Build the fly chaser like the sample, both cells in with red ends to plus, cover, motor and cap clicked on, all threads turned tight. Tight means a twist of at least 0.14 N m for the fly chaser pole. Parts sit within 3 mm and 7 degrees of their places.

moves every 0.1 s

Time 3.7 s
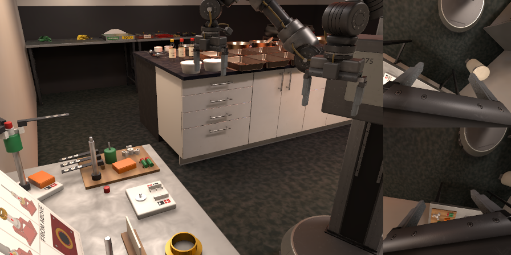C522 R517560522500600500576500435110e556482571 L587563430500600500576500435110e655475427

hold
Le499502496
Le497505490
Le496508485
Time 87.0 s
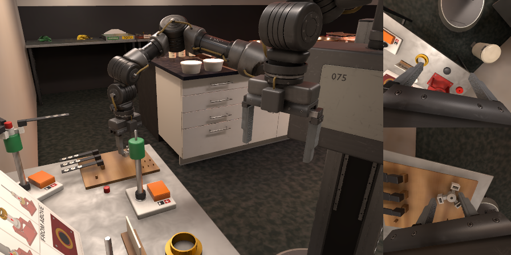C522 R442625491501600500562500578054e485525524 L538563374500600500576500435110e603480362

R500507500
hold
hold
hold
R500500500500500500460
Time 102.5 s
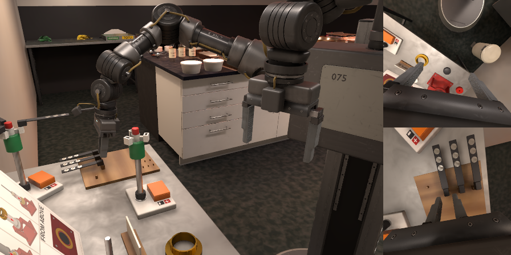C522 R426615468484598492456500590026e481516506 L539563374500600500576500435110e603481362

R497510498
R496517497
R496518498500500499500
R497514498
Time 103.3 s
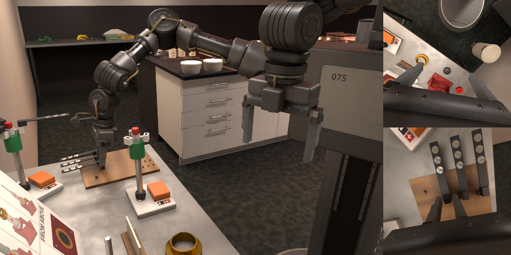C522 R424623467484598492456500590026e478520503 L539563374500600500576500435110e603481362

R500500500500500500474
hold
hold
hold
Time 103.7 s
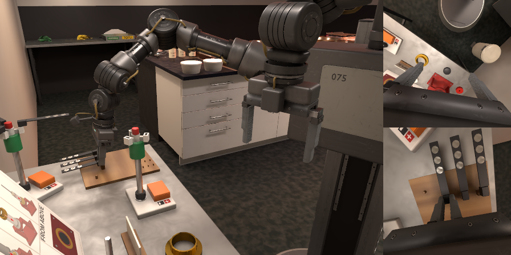C522 R424623467484598492456500590013e478520503 L539563374500600500576500435110e603481362

hold
hold
R501499500500500501500
R501495500498500504500
R501490501497500506500
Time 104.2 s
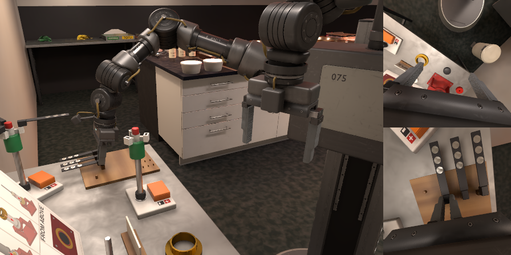C522 R424622467481598491456500590013e479520505 L538563374500600500576500435110e603481362

R501482501498500505500
R501475500499500502500
R503464494500498500500
R508457488500496500500
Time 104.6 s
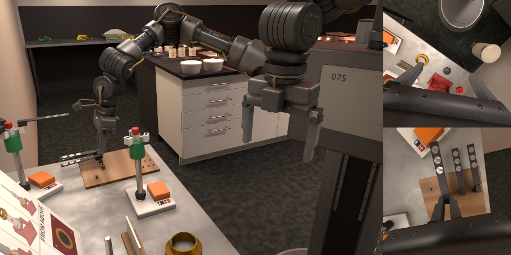C522 R425610465478597489454500589013e482515509 L538563374500600500576500435110e603481362

R515452478500493500500
R522452470500491500500
R526454463501488499500
R528457460501487499500e510472485
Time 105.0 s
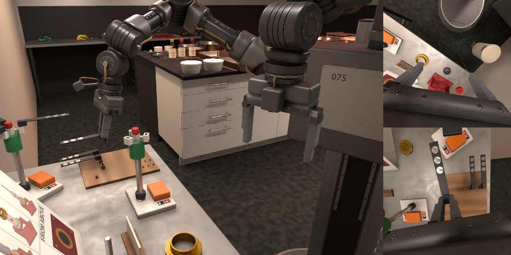C522 R434591453480597486442499581013e487502506 L539563374500600500576500435110e603481362

R529460459500486499500e510475484
R529462458499486500500
R530463458500486500500
R531464456500487500500
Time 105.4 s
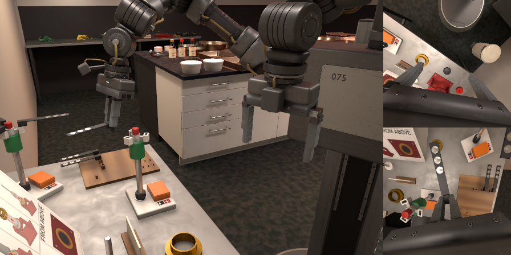C522 R446575435483597483427499568013e492491499 L539563374500600500576500435110e603481362

R532466455500488499500
R531471456500489499500e506486477
R527480462500492499500e500496481
R520493472500495499500e494504486
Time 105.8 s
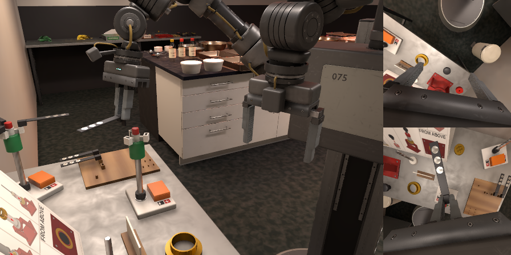C522 R458565419486597481419500558013e495485489 L539563374500600500576500435110e603480362

R510506484499497500500e492508492
R503514494e492509498
R501513499e494507500
R500506500
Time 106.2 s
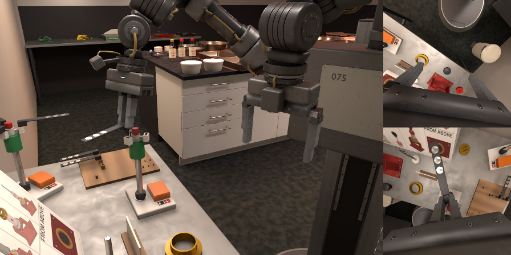C522 R460569416486597480417500557013e492488487 L538563374500600500576500435110e603481362

hold
R501501501
hold
R500500500
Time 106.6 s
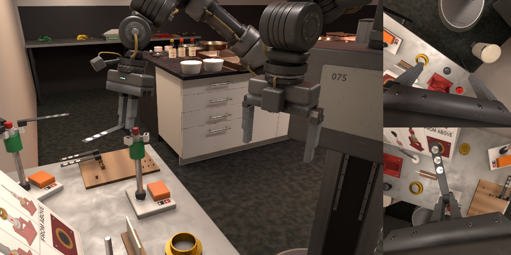C522 R460570416486597480418500557013e492488487 L539563374500600500576500435110e603480362

hold
hold
hold
hold
R500502501
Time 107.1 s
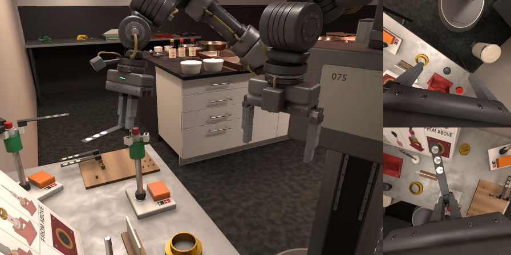C522 R460569416486597480418500557013e492488487 L539563374500600500576500435110e603480362

R500505501
R500506500
R501507500
R501508500
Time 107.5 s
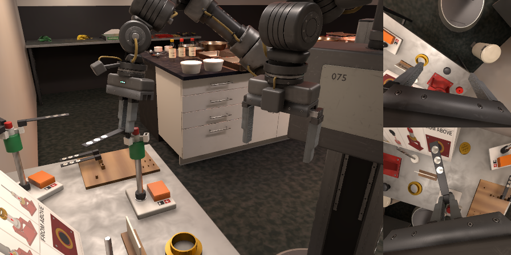C522 R460572416486597480418500557013e491489487 L539563374500600500576500435110e603480362

R501509500
R500508500
R500506500
R500503500
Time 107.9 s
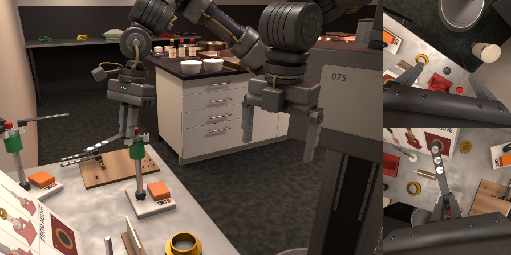C522 R460575416486597480418500557013e490490487 L539563374500600500576500435110e603480362

hold
hold
R500501500500500500513
hold
hold
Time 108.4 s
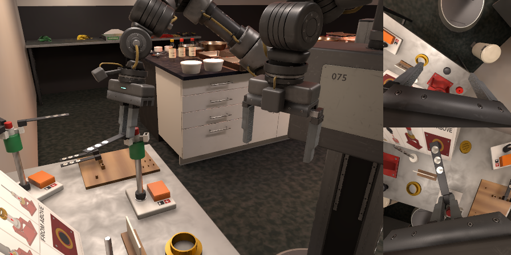C522 R460575416486597480418500557013e490491487 L539563374500600500576500435110e603480362

hold
hold
hold
R501492502
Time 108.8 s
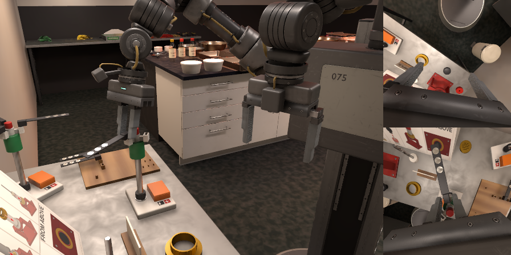C522 R460575416486597480418500557026e490491487 L539563374500600500576500435110e603480362

R502480505
R499477513501501499500
R491484524502503499500
R481498536503505498500
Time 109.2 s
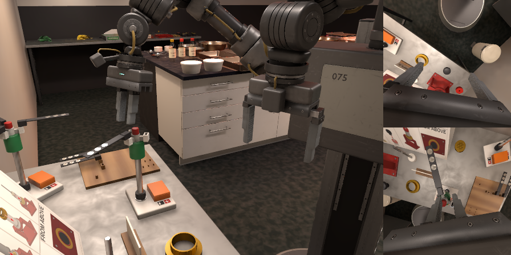C522 R458568423487597482419500559026e492488491 L539563374500600500576500435110e603480362

R473511544503507497500
R468520548504509496500
R468524549505510496500e490518513
R469526547506511496500e489519508
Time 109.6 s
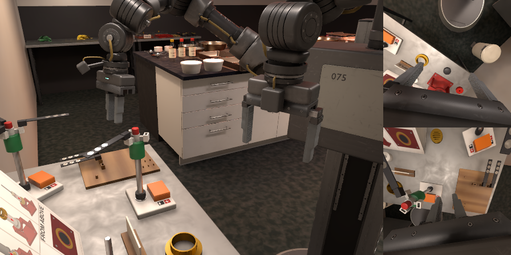C522 R445576443491599489427501569026e490494499 L539563374500600500576500435110e603480362

R469527546506512496500
R468529546505512495500
R468531546505512495500
R469532545505511495500
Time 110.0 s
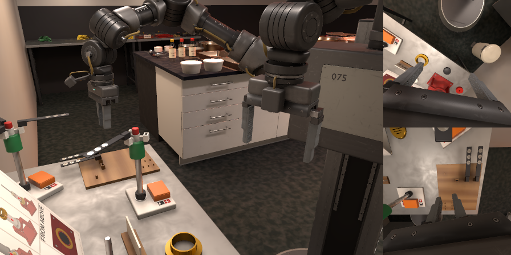C522 R432589462497600497440501580026e485501499 L539563374500600500576500435110e603481362

R470532544505511495500
R471532542504510496500
R471534540503509496500
R474536536502508497500
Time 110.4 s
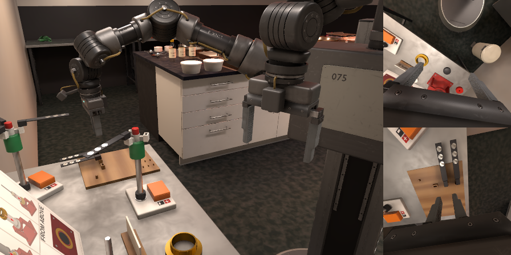C522 R420603480505600502452500588026e478512493 L539563374500600500576500435110e603480362

R480535528502506498500
R488531517
R495525506501501500500
R499517501
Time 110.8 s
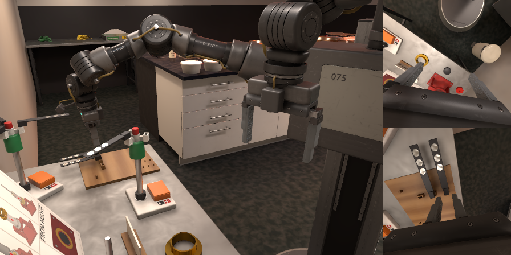C522 R415615486506600503456500590026e474523490 L539563374500600500576500435110e603480362

R500508499500500500500
R500503499
hold
hold
R501499500
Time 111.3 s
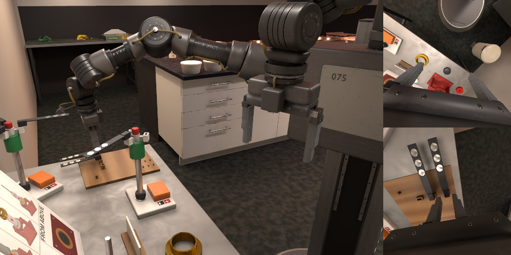C522 R415616486507600503456500590026e474525489 L539563374500600500576500435110e603481362

hold
hold
hold
R499510499
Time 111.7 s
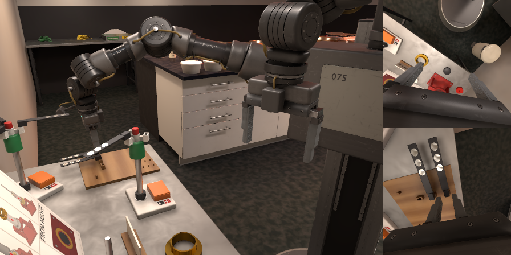C522 R415616486506600503456500590026e474525490 L539563374500600500576500435110e603481362

R499519499
R499520500
R499513500
R500506500
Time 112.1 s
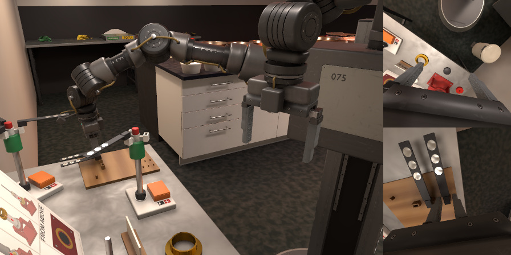C522 R415624486507600503456500590026e472529489 L538563374500600500576500435110e603481362

hold
hold
hold
R500500500500500500474
hold
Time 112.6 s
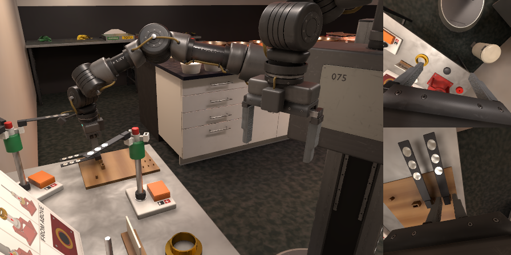C522 R415624486506600503456500590026e472529489 L539563374500600500576500435110e603481362

hold
hold
R500499500499500501500
R501495500498500504500
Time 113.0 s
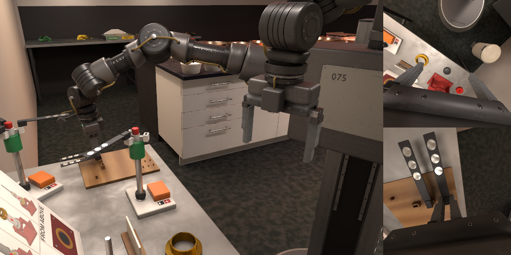C522 R415624486506600503456500590013e473529489 L539563374500600500576500435110e603481362

R501490500497500507500
R501482500
R502475500499500502500
R504466495500504500500e506483505
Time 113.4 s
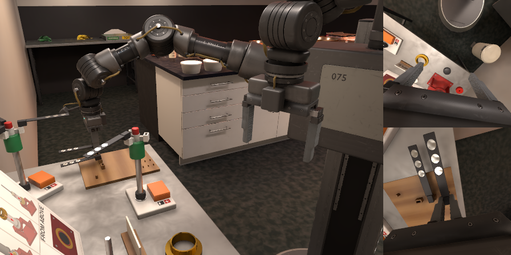C522 R415617486499600500456500590013e475523497 L539563374500600500576500435110e603481362

R508460490500509500500
R516456480500517500500
R524455472500524499500
R529458466500529499500
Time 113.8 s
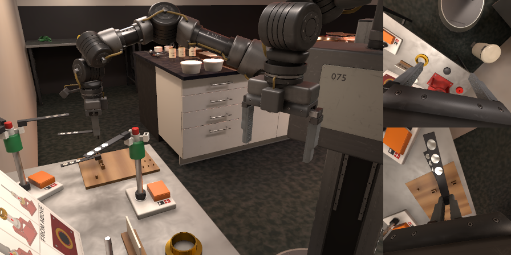C522 R421600478499600500477500597013e479513500 L539563374500600500576500435110e603480362

R531462462500533499500e512472498
R533464460500536499500e514468493
R533466460500537499500e514468488
R534466459500538499500e514470487
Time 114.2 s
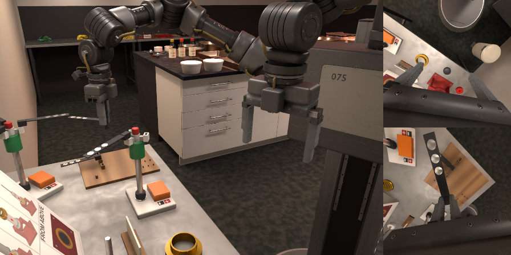C522 R434585463499600500525500597013e485501498 L539563374500600500576500435110e603481362

R534467459500538499500e514472485
R534470459500537499500e512478485
R534472458500535499500
R535473457500531500500
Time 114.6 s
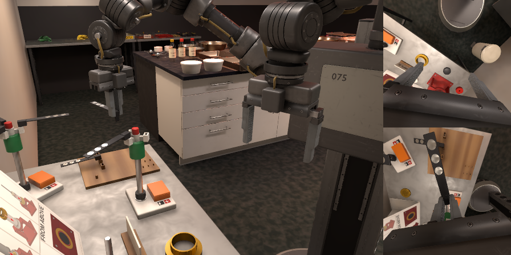C522 R448572446500600500571500571013e490492492 L539563374500600500576500435110e603481362

R535475458500527500500
R530485465499521499500
R523496472499515499500
R512509484
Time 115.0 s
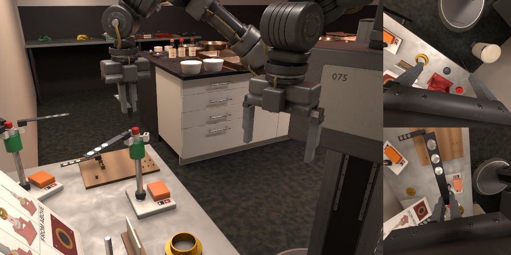C522 R460565431500600500589500545013e492487485 L539563374500600500576500435110e603480362

R504515494
R500512500
R500506501500501500500
hold
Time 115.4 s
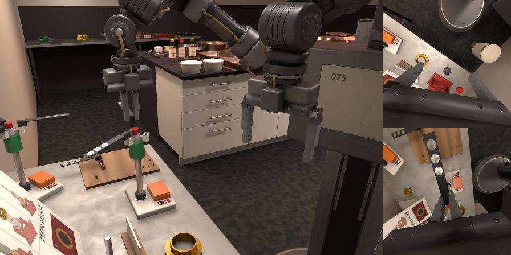C522 R461569430500600500590500544013e490489484 L538563374500600500576500435110e603480362

hold
R500500500
hold
hold
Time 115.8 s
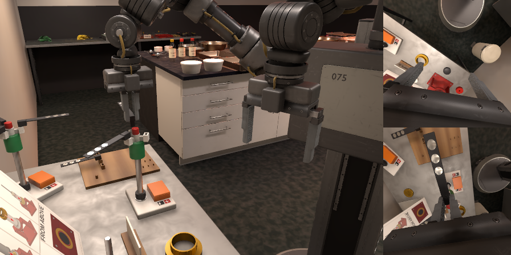C522 R461570430500600500590500543013e490489484 L539563374500600500576500435110e603480362

hold
R500501499
R500502499
R499503500
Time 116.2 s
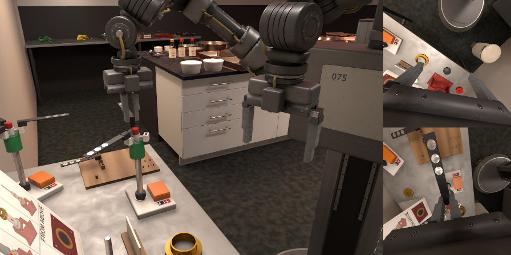C522 R461570429500600500590500543013e490490484 L539563374500600500576500435110e603480362

R500503500
R500505500
R501506500
R500508500
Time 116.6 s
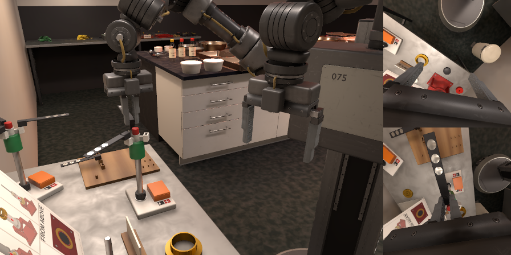C522 R461573429500600500590500543013e489491484 L539563374500600500576500435110e603480362

R500509500
R500508500
R500506500
R501503500
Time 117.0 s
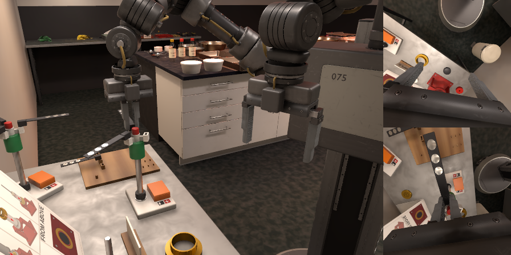C522 R461576429500600500590500543013e488492484 L539563374500600500576500435110e603480362

R501501500
hold
hold
R500500500500500500513
hold
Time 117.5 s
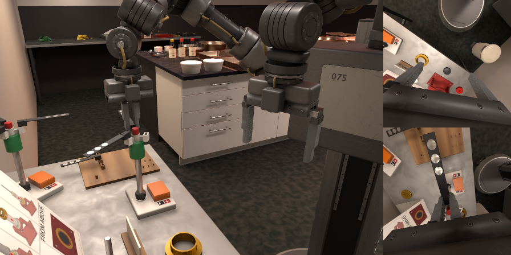C522 R461576429500600500590500543013e488492484 L539563374500600500576500435110e603480362

hold
hold
hold
hold
R500493501
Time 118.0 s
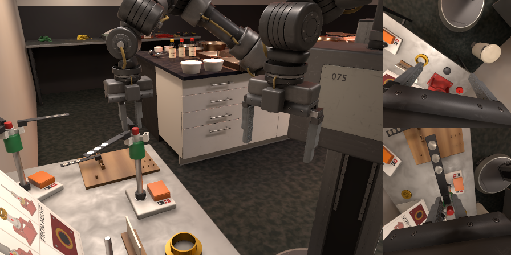C522 R461576429500600500590500543026e488492484 L539563374500600500576500435110e603480362

R499481502
R495474511499505500500
R487476526498512499500e510490519
R478484542497520499500e511492528
